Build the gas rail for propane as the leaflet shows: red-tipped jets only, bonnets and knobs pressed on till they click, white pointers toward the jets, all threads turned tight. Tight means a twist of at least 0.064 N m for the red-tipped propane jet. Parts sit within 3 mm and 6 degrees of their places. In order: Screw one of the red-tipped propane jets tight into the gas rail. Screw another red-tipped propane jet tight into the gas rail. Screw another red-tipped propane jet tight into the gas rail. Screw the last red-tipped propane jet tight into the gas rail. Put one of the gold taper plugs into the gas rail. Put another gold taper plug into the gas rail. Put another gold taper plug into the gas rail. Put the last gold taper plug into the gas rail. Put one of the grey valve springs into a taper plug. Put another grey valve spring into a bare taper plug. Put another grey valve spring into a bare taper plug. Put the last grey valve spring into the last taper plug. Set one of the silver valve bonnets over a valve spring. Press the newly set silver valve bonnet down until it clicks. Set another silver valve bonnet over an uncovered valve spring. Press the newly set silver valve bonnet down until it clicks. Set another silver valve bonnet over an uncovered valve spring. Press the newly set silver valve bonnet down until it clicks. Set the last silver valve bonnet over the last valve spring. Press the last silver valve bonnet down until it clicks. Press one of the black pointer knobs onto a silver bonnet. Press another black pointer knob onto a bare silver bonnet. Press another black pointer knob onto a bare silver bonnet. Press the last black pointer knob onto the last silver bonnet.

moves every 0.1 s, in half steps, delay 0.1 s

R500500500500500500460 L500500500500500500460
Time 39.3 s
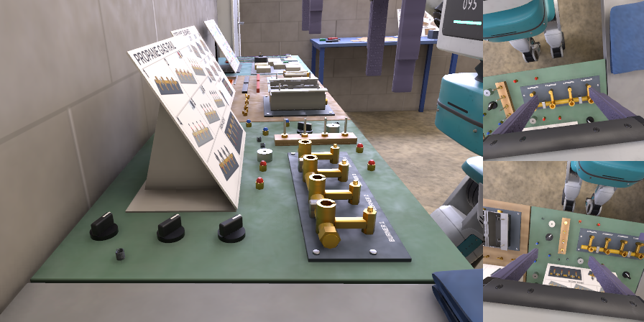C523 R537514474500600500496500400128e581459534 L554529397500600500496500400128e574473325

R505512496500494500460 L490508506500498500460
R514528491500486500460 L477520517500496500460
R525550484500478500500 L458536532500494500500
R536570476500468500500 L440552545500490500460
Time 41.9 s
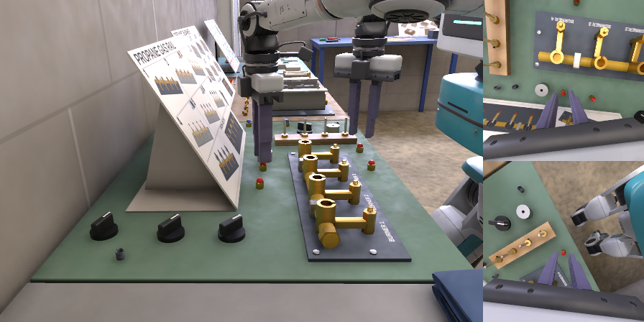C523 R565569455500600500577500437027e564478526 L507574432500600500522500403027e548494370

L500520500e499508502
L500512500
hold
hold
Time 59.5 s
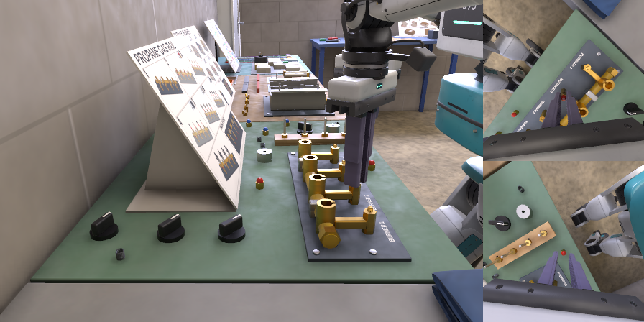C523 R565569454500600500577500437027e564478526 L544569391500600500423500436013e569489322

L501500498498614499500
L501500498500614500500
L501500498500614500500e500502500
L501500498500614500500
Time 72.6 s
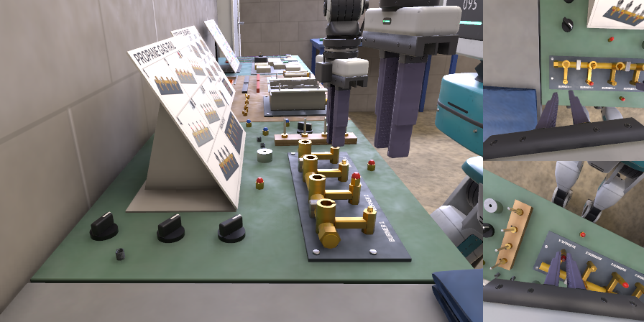C523 R546568436500600500504500400013e559476507 L547546367500600500486500599026e589491306

R497502501500610500500
R497502501500610500500e510472485
R497502501500610500500
R497502501502610501500
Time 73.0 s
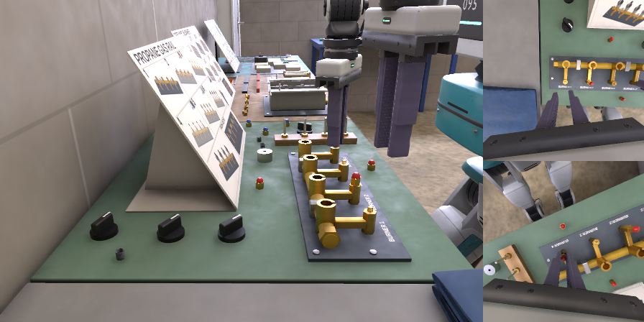C523 R546568436500600500429500430013e561471504 L547546367500600500486500599026e589491306

R497502501502610501500e515470481 L500500500
R498502499499610502500
R500502500499610502500
R500502500500610500500e518466475
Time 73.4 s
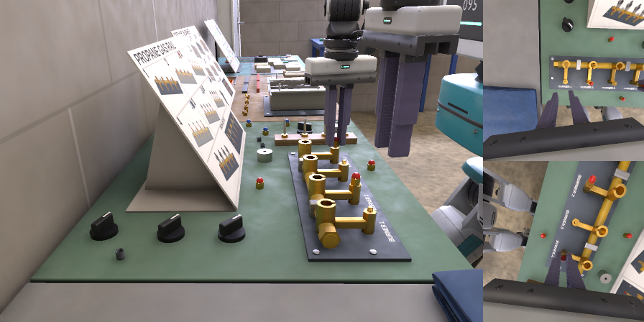C523 R546568436500600500400500496013e563466501 L547546367500600500486500599026e589491306

R500502500500608500500
R500502500500608500500
R500502500500608500500
R500502500500610500500e526468464
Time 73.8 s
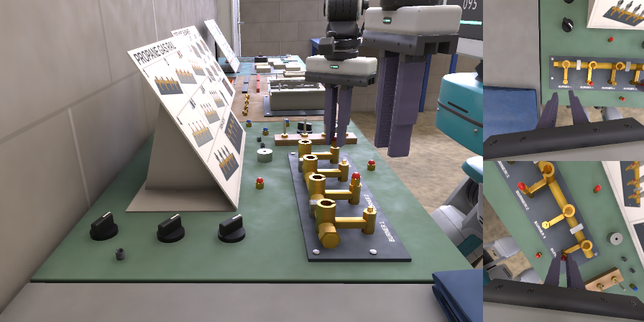C523 R546568436500600500430500571013e567459496 L547546367500600500486500599026e589490306

R500502500502610501500
R500502500502608501500
R499502502500608500500
R499502502500608500500e517488477
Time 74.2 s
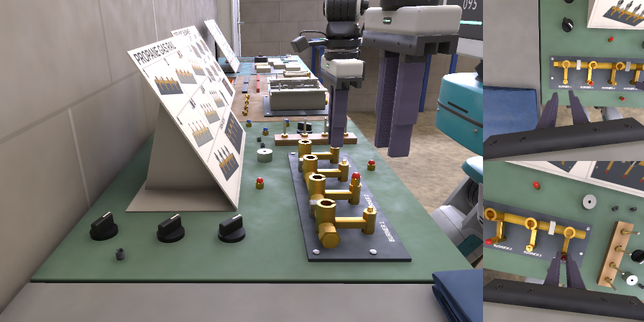C523 R546568436500600500507500600013e573453488 L547546367500600500486500599026e589490306

R499502502502608501500e505498491
R500502500500608500500e499500497
R500502500500608500500e502498496
R500502500500600500510e502500496
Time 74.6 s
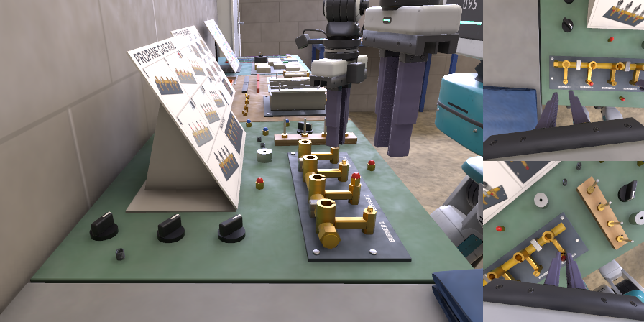C523 R546568436500600500578500562013e575451485 L547545367500600500486500599026e589490306

R499502502500562500509
hold
hold
hold
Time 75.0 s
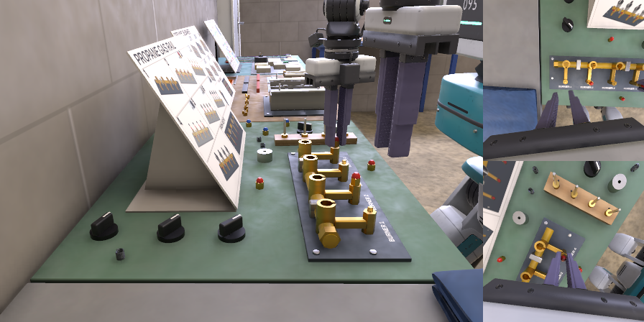C523 R546568436500600500596500528022e575451485 L547546367500600500486500599026e589491306

hold
R501498498500492500500
R501498498500452500500
R498500499500408500500
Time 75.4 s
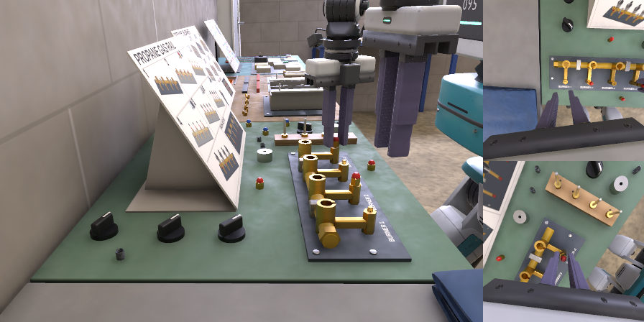C523 R546568436500600500593500536022e575451485 L547546367500600500486500599026e589491306

R500502500500390500500
R500500500500388500500
R500500500502386501500
R498500499500386500500
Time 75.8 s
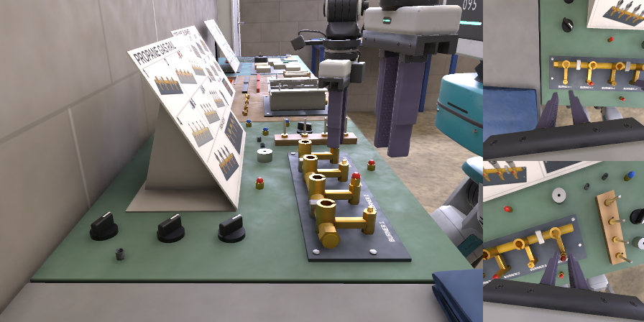C523 R546568436500600500536500593022e569457493 L547546367500600500486500599026e589491306

R500500500500388500500
R500500500500388500500
R500500500500386500500
R498500499500386500500
